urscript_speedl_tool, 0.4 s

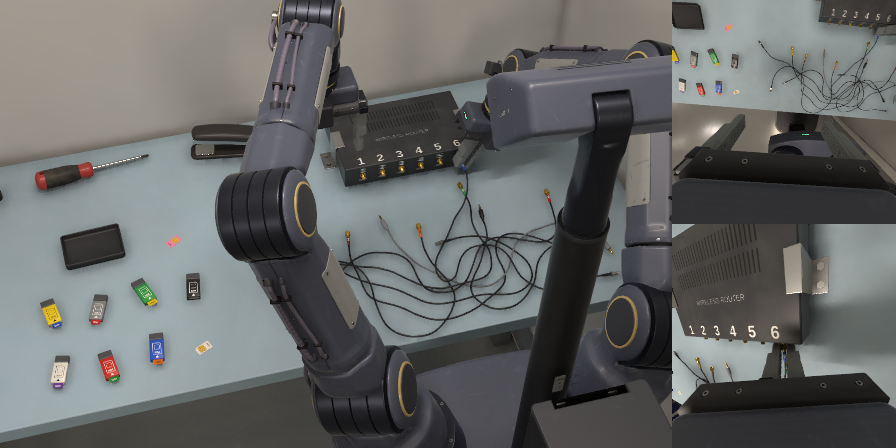R 205 1411 1382, -41 91 1, 89 40 23, 7. L -43 1099 1102, 0 100 0, 97 0 24, 110. Camera 1446, -1 75 66, 100 1 0

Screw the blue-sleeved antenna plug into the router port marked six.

speedl(in_tool([-0.002, 0.000, -0.003, -0.02, 0.00, 0.00]), a=5) # right
rq_move(203) # right
speedl(in_tool([-0.002, 0.000, 0.000, 0.00, 0.00, 0.00]), a=5) # left
rq_move(0) # left
